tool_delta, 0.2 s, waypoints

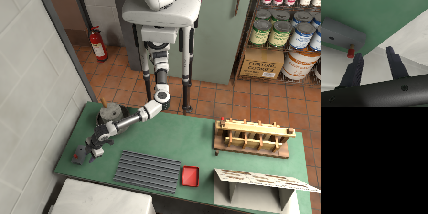R -469 1208 530, -51 84 -20, 55 14 -83, 42. Base. Camera 1321, -5 82 57, 100 6 0

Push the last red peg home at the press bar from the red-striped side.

R491462516501502520500 B500500500
